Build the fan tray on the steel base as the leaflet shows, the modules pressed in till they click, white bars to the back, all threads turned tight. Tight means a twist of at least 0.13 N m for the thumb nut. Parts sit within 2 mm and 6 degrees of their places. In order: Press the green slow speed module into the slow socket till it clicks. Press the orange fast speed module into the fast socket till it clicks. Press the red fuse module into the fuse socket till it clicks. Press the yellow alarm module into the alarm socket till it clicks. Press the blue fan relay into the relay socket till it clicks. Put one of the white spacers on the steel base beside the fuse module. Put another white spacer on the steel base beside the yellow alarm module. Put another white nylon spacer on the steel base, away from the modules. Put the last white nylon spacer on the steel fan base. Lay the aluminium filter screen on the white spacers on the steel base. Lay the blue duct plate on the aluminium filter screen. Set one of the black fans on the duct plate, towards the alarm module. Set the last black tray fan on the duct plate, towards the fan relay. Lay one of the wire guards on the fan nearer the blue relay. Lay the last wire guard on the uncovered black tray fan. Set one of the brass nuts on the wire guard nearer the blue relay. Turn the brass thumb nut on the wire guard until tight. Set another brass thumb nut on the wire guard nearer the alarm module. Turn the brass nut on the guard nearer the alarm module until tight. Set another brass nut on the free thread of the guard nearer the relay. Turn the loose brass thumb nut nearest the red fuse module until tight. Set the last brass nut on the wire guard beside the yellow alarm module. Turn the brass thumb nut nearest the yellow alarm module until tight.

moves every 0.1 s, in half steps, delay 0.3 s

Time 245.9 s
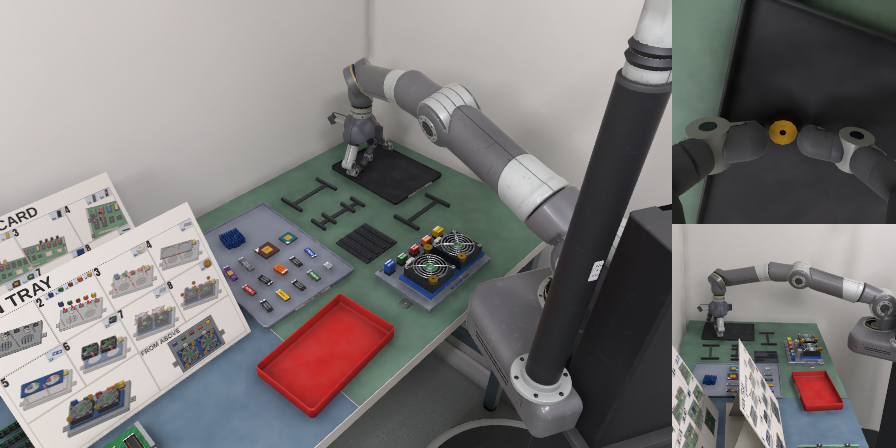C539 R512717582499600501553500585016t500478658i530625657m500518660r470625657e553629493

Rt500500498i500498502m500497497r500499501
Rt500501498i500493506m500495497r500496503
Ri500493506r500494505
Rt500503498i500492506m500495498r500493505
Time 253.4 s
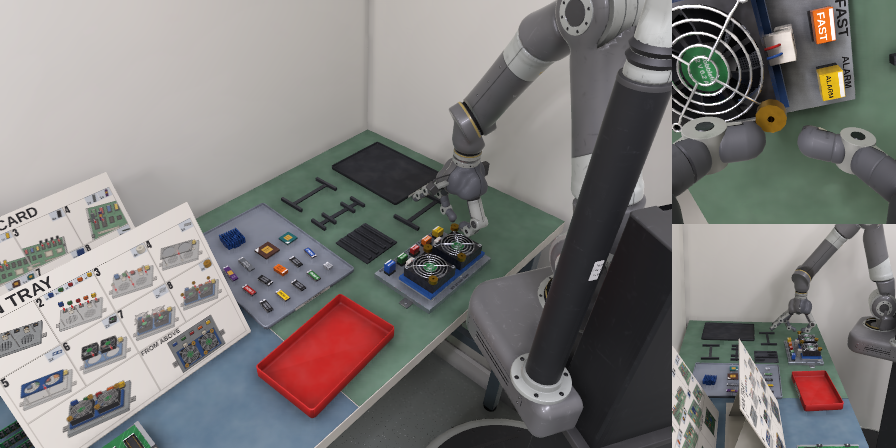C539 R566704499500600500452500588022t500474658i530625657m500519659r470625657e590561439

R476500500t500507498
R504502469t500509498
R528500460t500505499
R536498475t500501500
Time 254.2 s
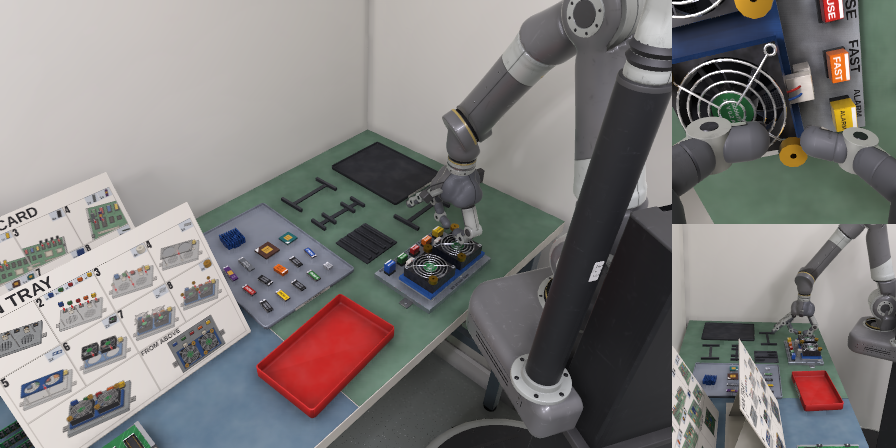C539 R563704493500600501452499588021t500478658i530625656m500522661r470625657e591560435

R522502504m500492497
R497502534m500490496
R474502541m500496498
R462500524m500500501
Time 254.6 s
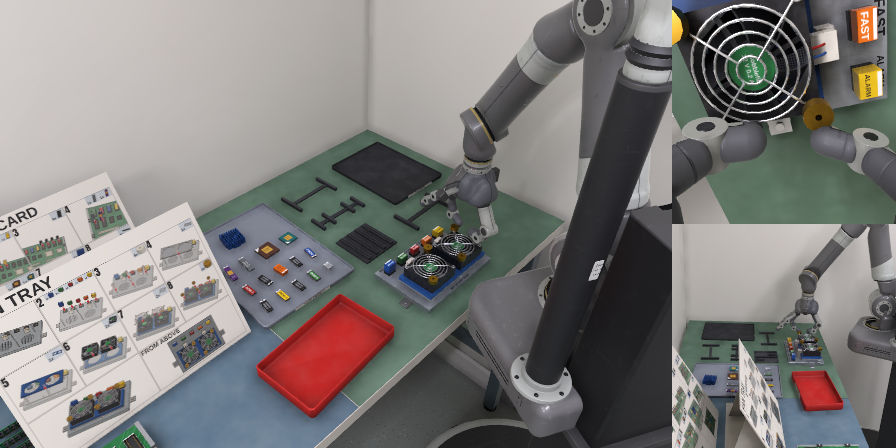C539 R571704493499600500452499588026t500476658i530625656m500526662r470625657e594559434

R461498499m500502501
R463500489
R456502504t500503499
R457502517t500505499
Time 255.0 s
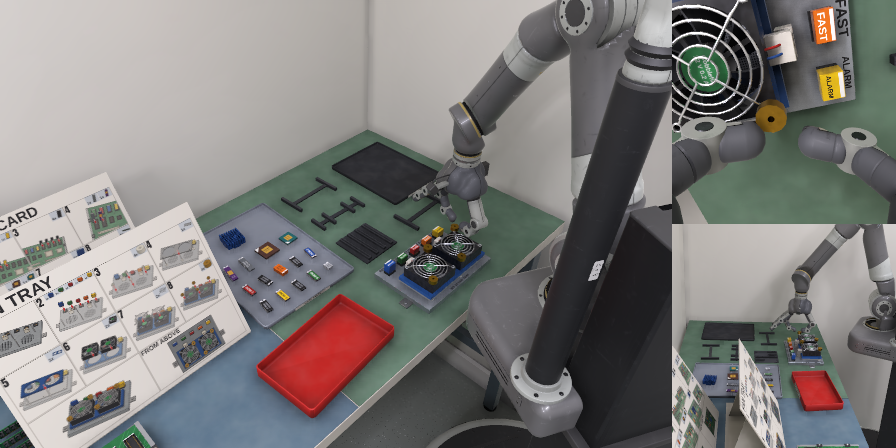C539 R566704499500600500452500588023t500474658i530625656m500520660r470625657e590561439

R477502498t500508498
R504500469
R527498462
R538498476t500501500
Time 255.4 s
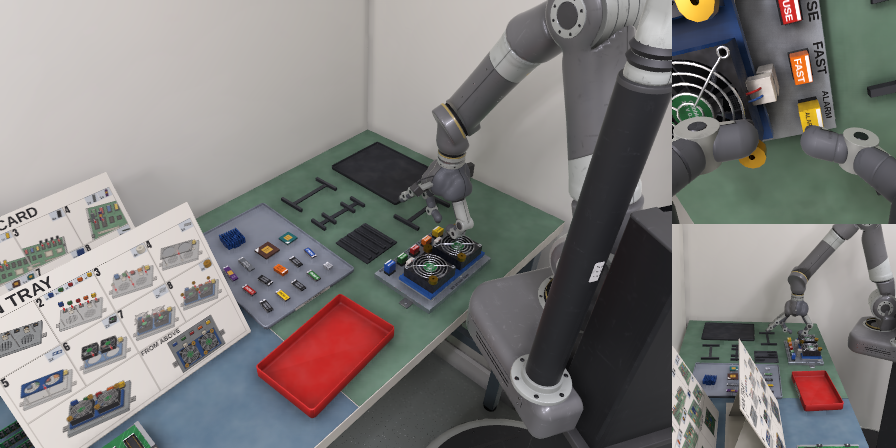C539 R558704499500600500453500588027t500471659i530625656m500521660r470625657e587562440

R538502498t500499500
R537500511t500498500
R544502496
R543502485m500495499
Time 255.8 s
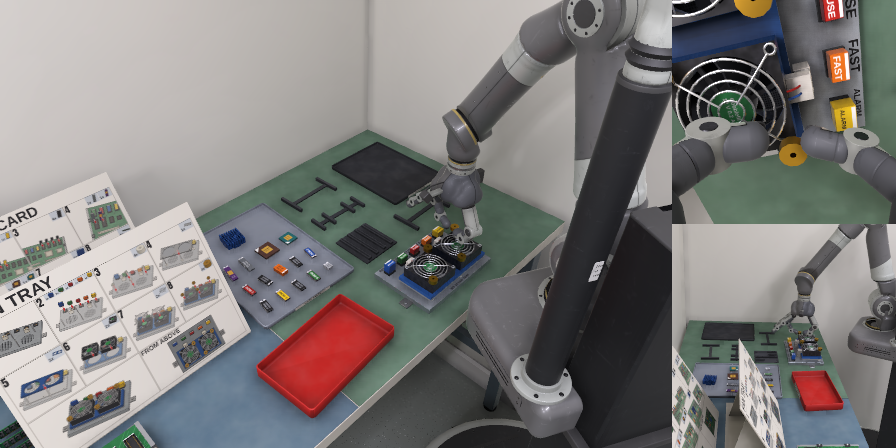C539 R563704493500600501452499588021t500478658i530625656m500523660r470625657e591560435

R522502504m500492498
R497502534m500490497
R474502541m500495498
R462500524m500499500
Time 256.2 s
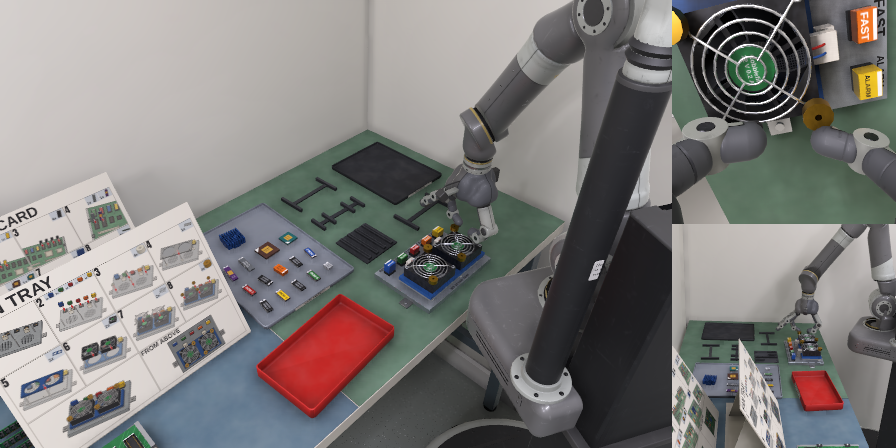C539 R571704493499600501452499588028t500476658i530625656m500528662r470625657e594559434

R462498500m500502501
R463500489
R456502504t500503499
R457500517t500505499
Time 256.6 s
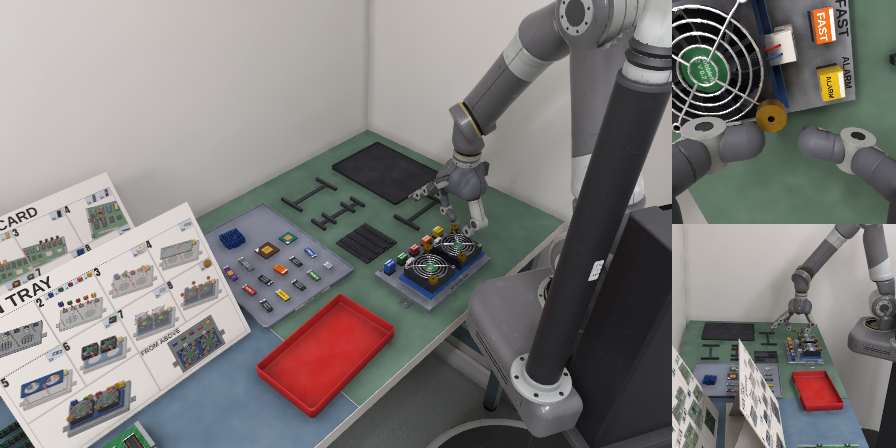C539 R566704499500600500452500588022t500474658i530625656m500519659r470625657e590561439

R476502500t500508498
R501504470t500511497
R525500461t500507498
R538498476t500501500
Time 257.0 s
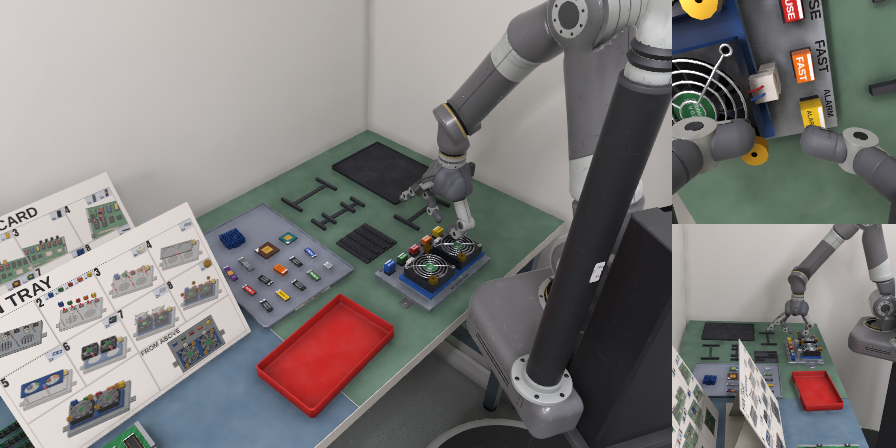C539 R559704498500600500453500588029t500469660i530625656m500521660r470625657e587561440

R540500499t500498500
R537500511
R542502495
R541502484m500495498
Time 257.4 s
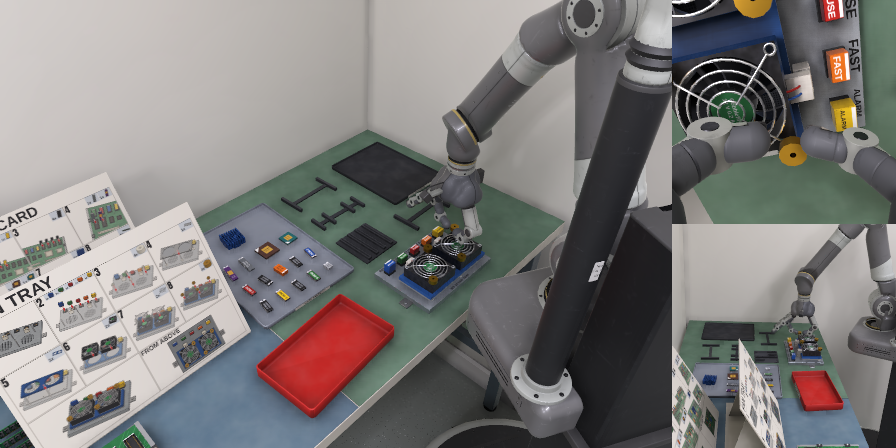C539 R563704493500600501452499588021t500479658i530625656m500523661r470625657e591560435

R522502504m500492497
R502502534m500490496
R494502532m500495498
R499500513m500500501
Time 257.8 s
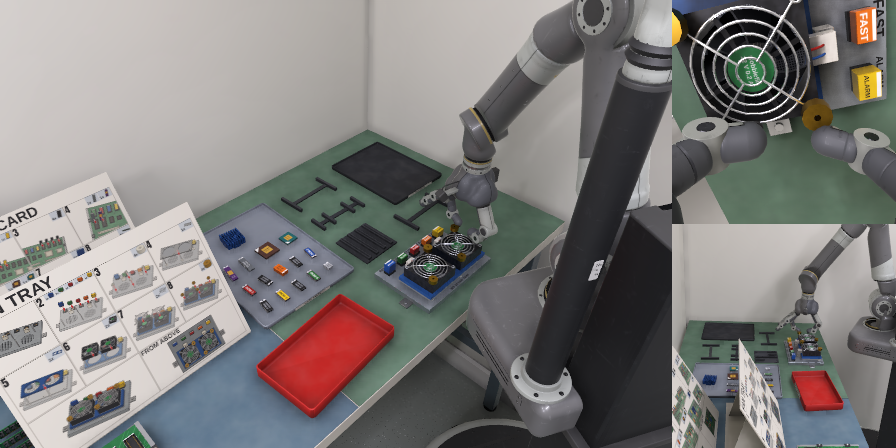C539 R571704493499600500452499588026t500477657i530625656m500526662r470625657e594559434

hold
Rm500502501
R495502502
R481500507
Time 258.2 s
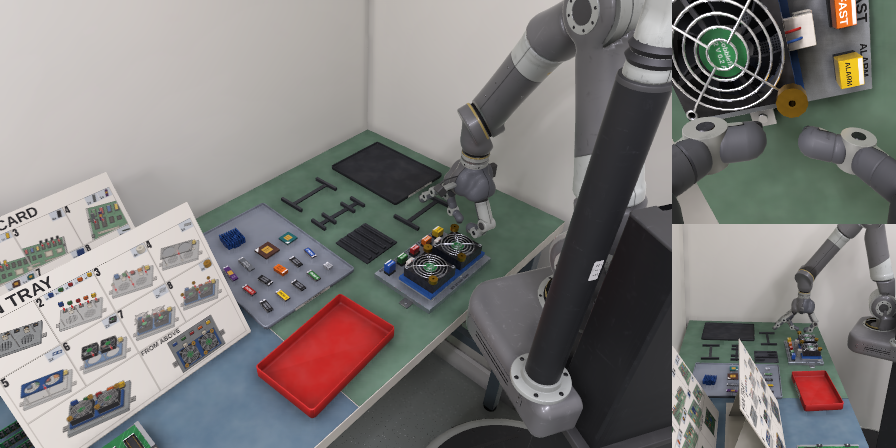C539 R571704498500600500452500588020t500476658i530625656m500520660r470625657e592560437

R466500511
R460500501
R462500491
R456500504
